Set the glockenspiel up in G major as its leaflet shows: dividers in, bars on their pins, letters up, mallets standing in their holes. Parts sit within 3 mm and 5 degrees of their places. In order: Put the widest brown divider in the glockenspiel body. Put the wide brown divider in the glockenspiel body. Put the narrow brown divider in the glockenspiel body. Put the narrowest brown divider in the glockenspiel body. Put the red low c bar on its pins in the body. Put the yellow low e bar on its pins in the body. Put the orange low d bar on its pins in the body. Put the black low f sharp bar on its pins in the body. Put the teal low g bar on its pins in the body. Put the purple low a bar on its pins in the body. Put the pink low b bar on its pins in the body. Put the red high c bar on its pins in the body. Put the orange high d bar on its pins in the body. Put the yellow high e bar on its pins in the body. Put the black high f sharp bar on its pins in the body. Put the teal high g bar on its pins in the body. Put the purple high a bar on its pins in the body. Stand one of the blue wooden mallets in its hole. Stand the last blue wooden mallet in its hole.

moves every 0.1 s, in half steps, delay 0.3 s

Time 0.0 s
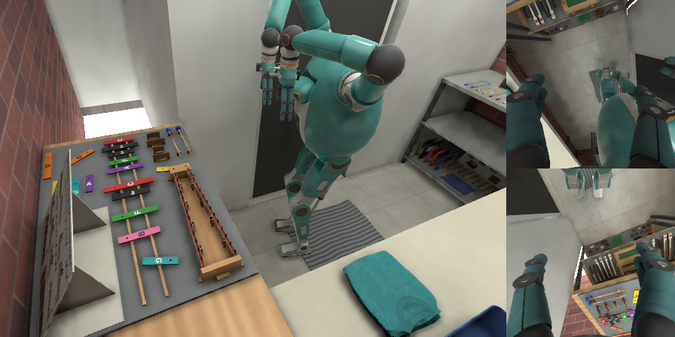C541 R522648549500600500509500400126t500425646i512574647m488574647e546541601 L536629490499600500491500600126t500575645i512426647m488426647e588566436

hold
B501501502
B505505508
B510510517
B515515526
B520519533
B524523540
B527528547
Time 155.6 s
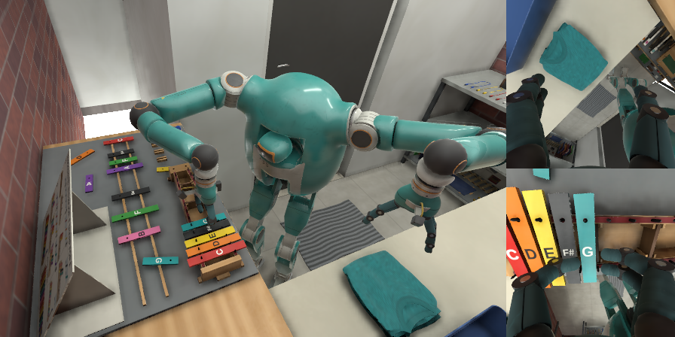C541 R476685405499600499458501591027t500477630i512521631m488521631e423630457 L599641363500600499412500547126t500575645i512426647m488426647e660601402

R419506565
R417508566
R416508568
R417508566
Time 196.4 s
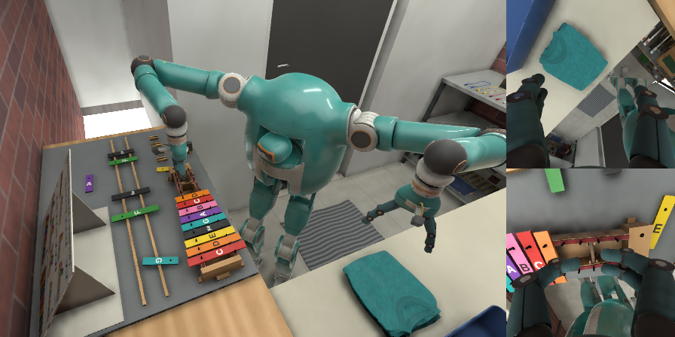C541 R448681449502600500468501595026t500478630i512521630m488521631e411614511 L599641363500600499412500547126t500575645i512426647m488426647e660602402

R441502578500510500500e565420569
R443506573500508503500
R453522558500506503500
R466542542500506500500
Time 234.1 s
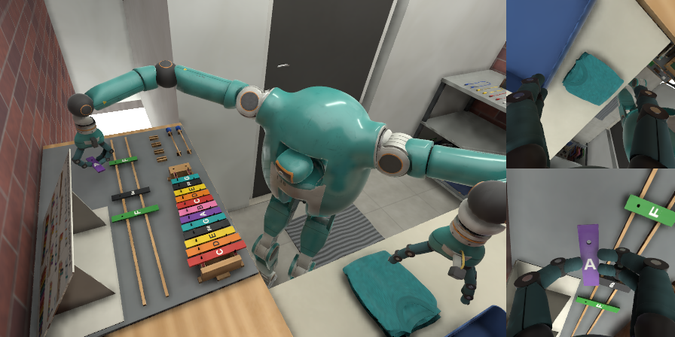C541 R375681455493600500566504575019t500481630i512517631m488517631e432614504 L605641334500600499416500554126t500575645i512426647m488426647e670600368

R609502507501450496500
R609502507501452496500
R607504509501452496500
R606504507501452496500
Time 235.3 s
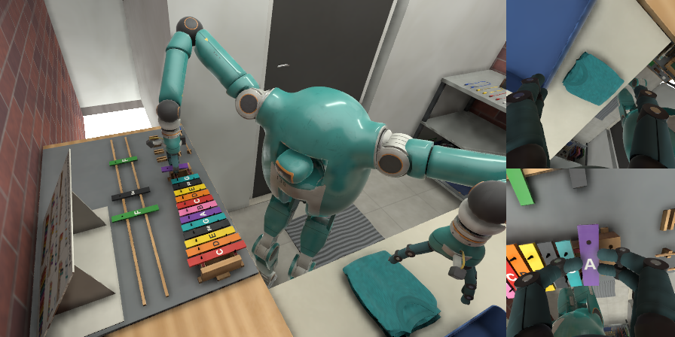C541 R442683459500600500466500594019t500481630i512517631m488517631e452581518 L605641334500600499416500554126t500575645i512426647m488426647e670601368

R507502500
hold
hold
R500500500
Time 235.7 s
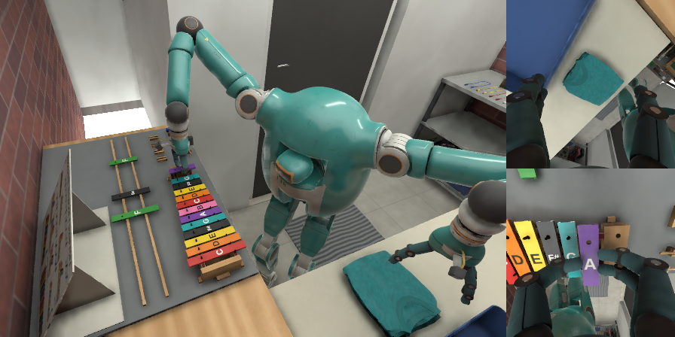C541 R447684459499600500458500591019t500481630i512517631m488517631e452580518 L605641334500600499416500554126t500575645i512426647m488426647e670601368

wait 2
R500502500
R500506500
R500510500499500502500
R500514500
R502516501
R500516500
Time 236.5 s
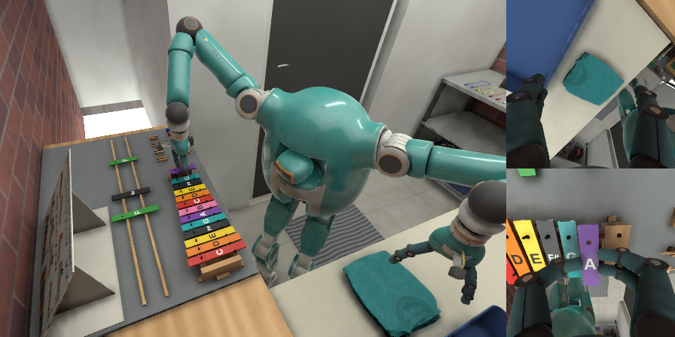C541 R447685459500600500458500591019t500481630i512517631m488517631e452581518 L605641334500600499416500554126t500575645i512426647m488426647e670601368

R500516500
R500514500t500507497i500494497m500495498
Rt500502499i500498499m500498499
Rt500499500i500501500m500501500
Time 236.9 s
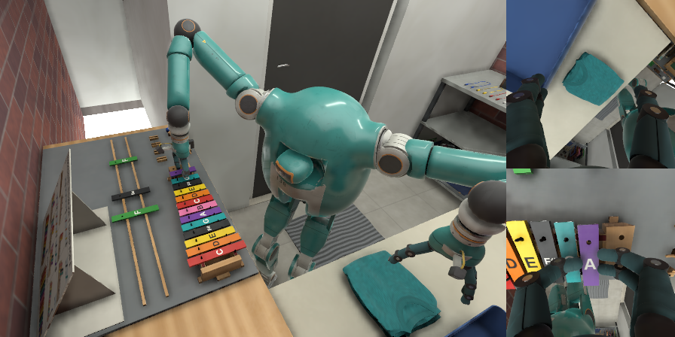C541 R447688459499600500458500591019t500481630i512517631m488517631e450582517 L605641334500600499416500554126t500575645i512426647m488426647e670601368

Rt500498500i500502500m500502500
Rt500496500i500504500m500504500
Ri500504500m500504500
Rt500498500
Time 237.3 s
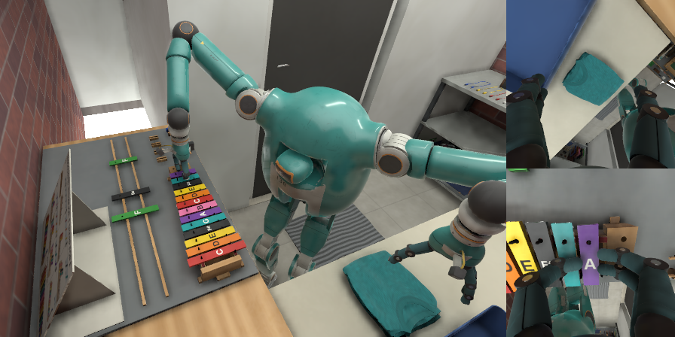C541 R447690459499600500458500591019t500481630i512517631m488517631e449584517 L605641334500600499416500554126t500575645i512426647m488426647e670601368

hold
Rt500506500i500496500m500496500
R500490500500502500500t500505499i500498499m500498499
R500478500500504500500t500505500i500497500m500497500
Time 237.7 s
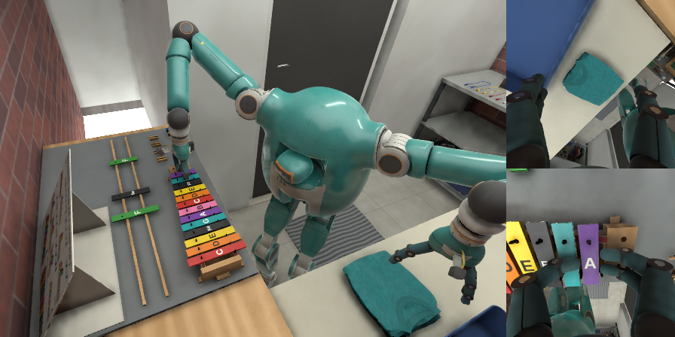C541 R447690459499600500458500591026t500477630i512521631m488521631e449584517 L605641334500600499416500554126t500575645i512426647m488426647e670601368

R500464500500508500500t500501499i500498499m500498499
R502454501500512500500t500504497i500496498m500496498
R502458501500510500500t500499500i500499500m500499500
R502472501500506500500t500502499i500497499m500497499
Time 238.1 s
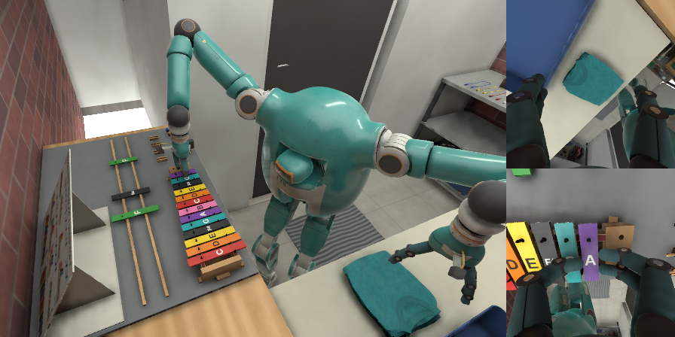C541 R447687459499600500461500592019t500482629i512518630m488518631e450582518 L605641334500600499416500554126t500575645i512426647m488426647e670601368

R500488500t500499501i500500501m500500501
Rt500503499i500497499m500497499
R498500499t500499501i500501501m500501501
hold
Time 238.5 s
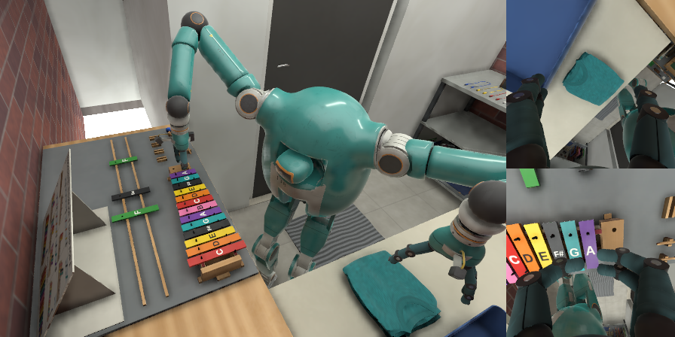C541 R448679459498600499467500594015t500483628i512516630m488516630e456576519 L605641334500600499416500554126t500575645i512426647m488426647e670601368

hold
B500500495
B499501485
B499501474
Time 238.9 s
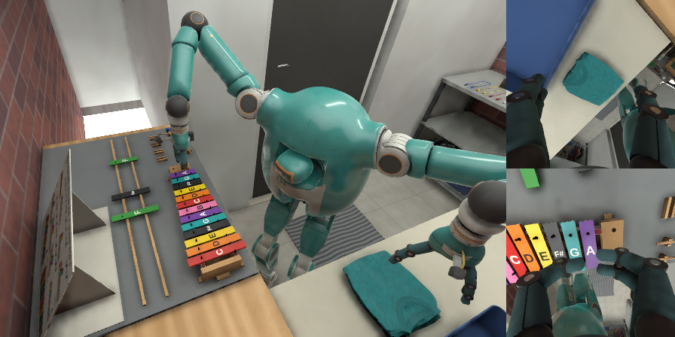C541 R448679459499600500466500594015t500483629i512516630m488516630e456576520 L605641334500600499416500554126t500575645i512426647m488426647e670601368

B498501464
B498501455
R499500502 B497502447
B497502440
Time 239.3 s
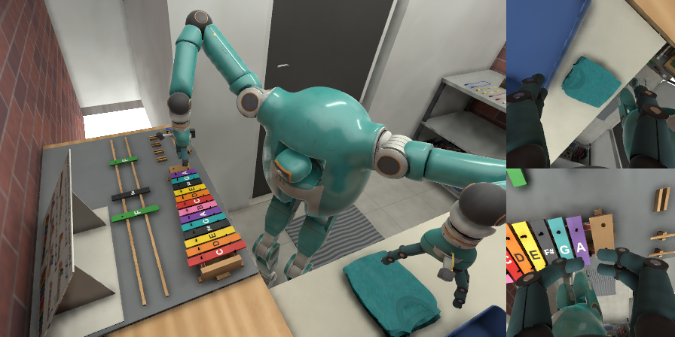C541 R448679466499600500472500596016t500483629i512516630m488516631e459576524 L599641332500600499419500558126t500575645i512426647m488426647e666601364

B496503433
B496503428
B496503424
B497503422
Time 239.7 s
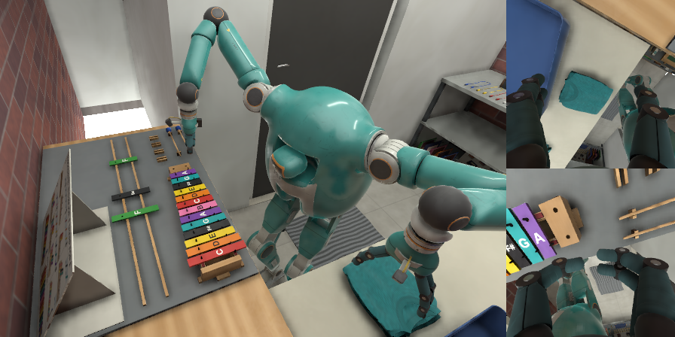C541 R452679486499600500488500599016t500483629i512516630m488516631e472576541 L578641329500600500430500571126t500575645i512426647m488426647e651601350

B497503421
B496502422
B496502424
B496503428
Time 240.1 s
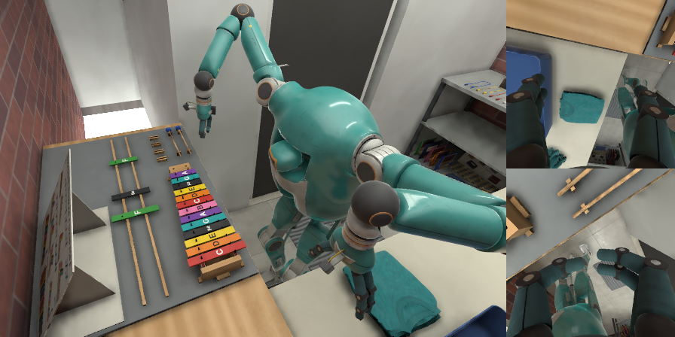C541 R464679513498600500512500599016t500483629i512516630m488516631e496576560 L549641330500600500448500586126t500575645i512426647m488426647e626601334

B496503432
B497502438
B498502445
B498502454
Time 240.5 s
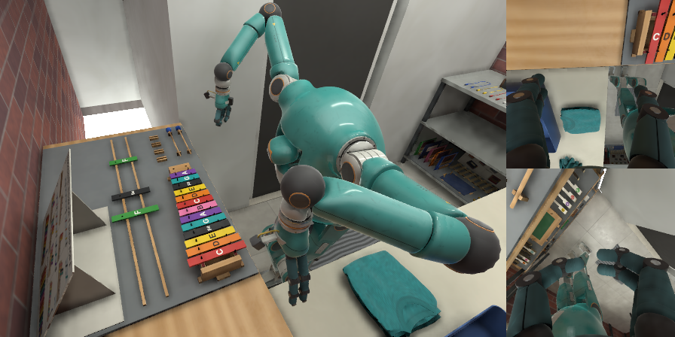C541 R481679535499600500534500594016t500483629i512516630m488516631e523576575 L522641338500600500469500595126t500575645i512426647m488426647e597601324

B498501463
B498501473
B499501483
hold
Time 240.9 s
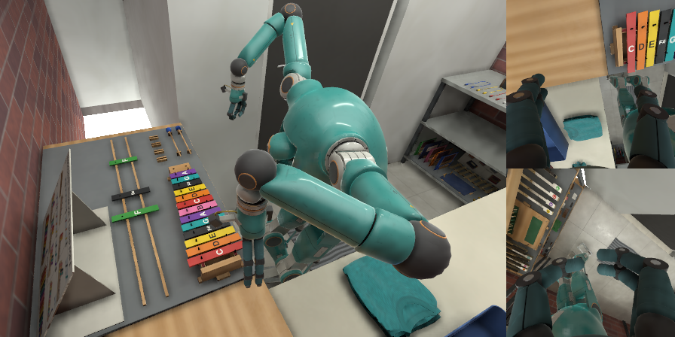C541 R495679548499600501549500587016t500483629i512516630m488516631e545576581 L505641347500600500485500599126t500575645i512426647m488426647e575601321

hold
hold
hold
hold
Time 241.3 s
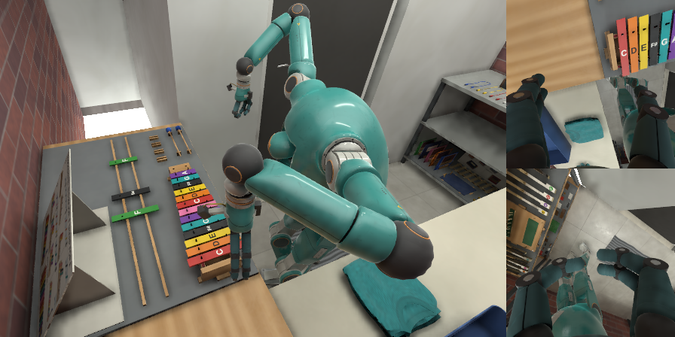C541 R499679551499600501552500585016t500483629i512516630m488516631e552576582 L501641350499600500489500599126t500575645i512426647m488426647e567601321

R491500498500502500500
R482502495500504500500
R464506489500508500500
R448508485500512500500
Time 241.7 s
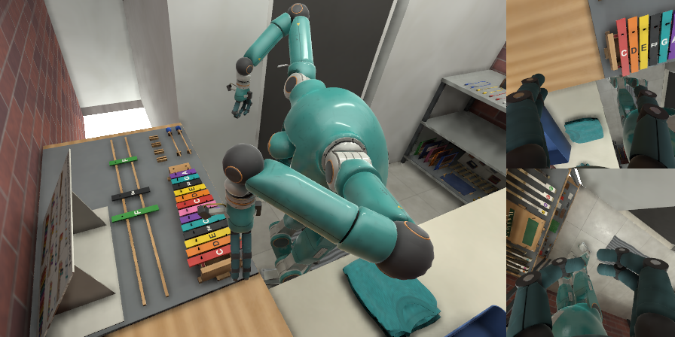C541 R499679551499600501552500585016t500483629i512516630m488516631e552576582 L501641350499600500489500599126t500575645i512426647m488426647e568601321

R430508480500516500500
R415510475500520500500
R406512474499522502500
R403512472499522502500e413632509
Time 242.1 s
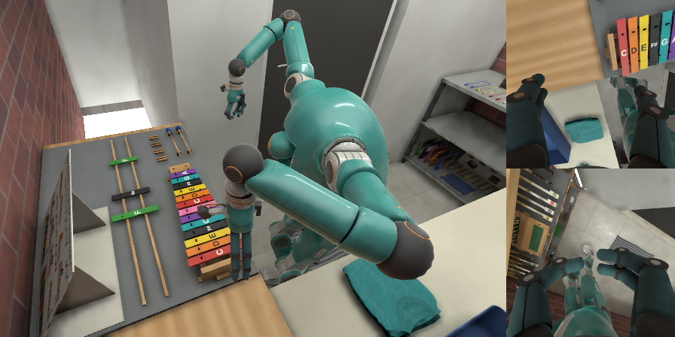C541 R490680548499600501558500581016t500483629i512516630m488516631e545584586 L501641350499600500489500599126t500575645i512426647m488426647e568601321

R405510472500522500500
R405510470500520500500
R405512470501520502500
R405514470501522502500
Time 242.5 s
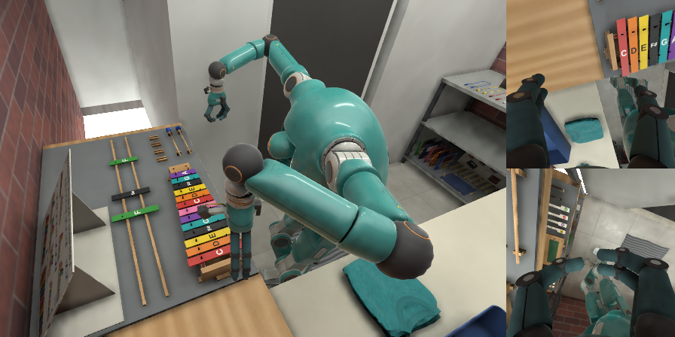C541 R469683542500600500571500571016t500483629i512516630m488516631e528611592 L501641350499600500489500599126t500575645i512426647m488426647e568601321

R405514472501522502500
R405512472501522502500
R410512473501520502500
R414514474500520500500
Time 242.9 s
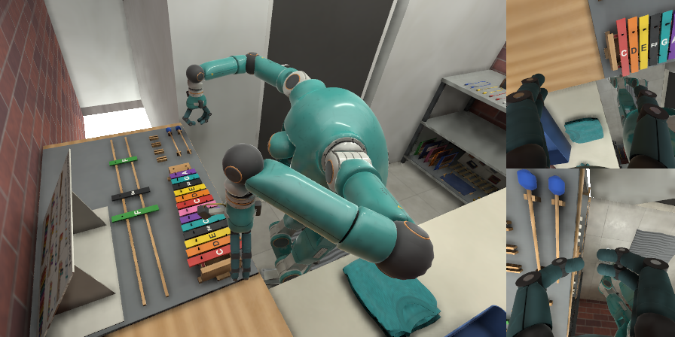C541 R449686536500600500581500558016t500483629i512516630m488516631e509629584 L501641350499600500489500599126t500575645i512426647m488426647e568601321

R430522480499516502500
R451530486499512502500
R473532493
R487528497
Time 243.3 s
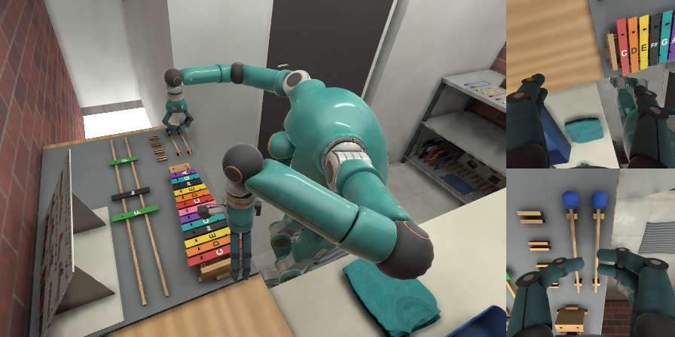C541 R430689530501600500589499545016t500483629i512516630m488516631e494636570 L501641350499600500489500599126t500575645i512426647m488426647e568601321

R496518501
R500510500
hold
hold
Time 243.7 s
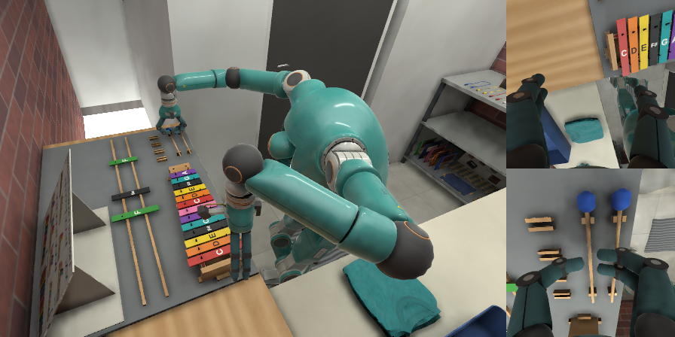C541 R424695528500600500591500542016t500483629i512516630m488516631e490639564 L501641350499600500489500599126t500575645i512426647m488426647e568601321

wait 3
R501508502
R499516502
R499526502
R498528501
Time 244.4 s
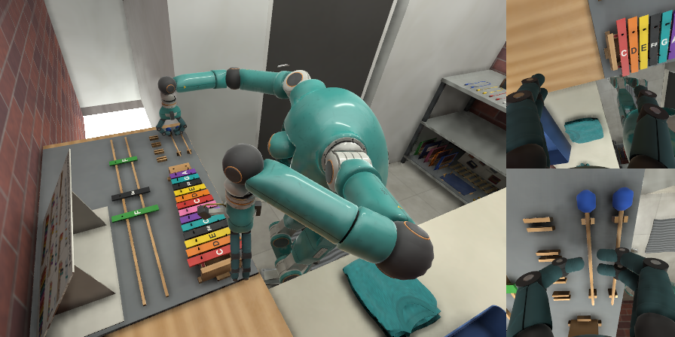C541 R424696528500600500591500542016t500483629i512516630m488516631e490640564 L501641350499600500489500599126t500575645i512426647m488426647e568601321

R498522501
R498512501t500504500i500496500m500496500
R500506500t500505500i500495500m500495500
Rm500495500
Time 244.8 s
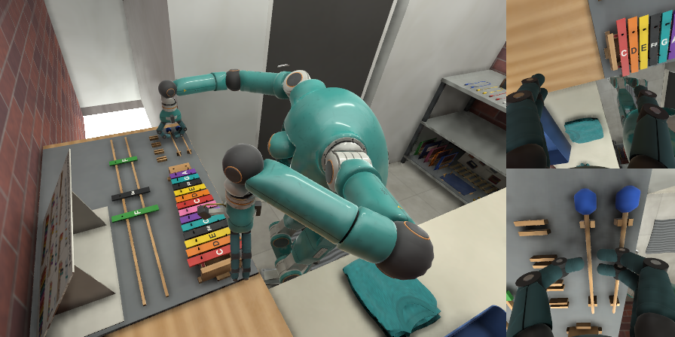C541 R424701529500600500591500542016t500483629i512516630m488516631e490642564 L501641350499600500489500599126t500575645i512426647m488426647e568601321

Rt500504500i500495500m500495500
Rt500503500i500495500m500495500
Rt500503500i500495500m500495500
Rt500503500i500495500m500495500
